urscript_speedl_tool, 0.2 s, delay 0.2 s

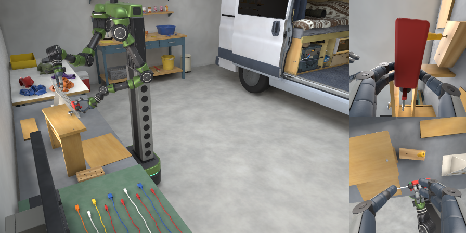R -779 632 1805, -6 100 6, -48 -8 87, 44, tips 0 -31 145, 12 30 147, -12 31 146. L -726 819 1891, -80 1 -60, 4 100 -4, 35, tips 0 25 144, 12 -27 146, -12 -27 146. Base. Camera 1045, 0 43 90, 100 1 0

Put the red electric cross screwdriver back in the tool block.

speedl(in_tool([0.000, 0.000, 0.000, 0.00, 0.00, 0.00]), a=5) # right
rq_move(165) # right
set_thumb([0.000, 0.000, 0.000]) # right
set_index([0.000, 0.000, 0.000]) # right
set_middle([0.000, 0.000, 0.000]) # right
speedl(in_tool([0.010, -0.008, 0.065, -0.09, 0.01, -0.88]), a=5) # left
rq_move(215) # left
set_thumb([0.000, 0.000, 0.000]) # left
set_index([0.000, 0.000, 0.000]) # left
set_middle([0.000, 0.000, 0.000]) # left
set_base([0.000, 0.000, 0.00])
